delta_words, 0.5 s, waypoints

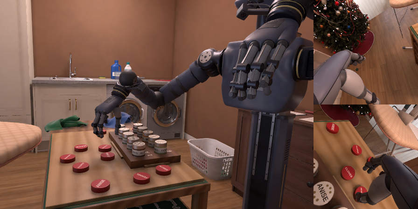R -169 240 817, 1 100 0, -67 0 -75, 59, tips 15 10 124, 24 84 126, 6 84 125, -10 41 66, -21 39 60. L 182 33 421, 0 100 0, 76 0 65, 96, tips 15 12 123, 21 -106 124, 4 -106 125, -13 -107 122, -28 -104 102. Base. Camera 334, 1 16 99, 100 -4 0

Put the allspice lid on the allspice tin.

R left 54 down 46 near 133 tipaway 0 open 1t500500500i500500500m500500500r500500499l500500500 L right 0 tipaway 0 B500500500
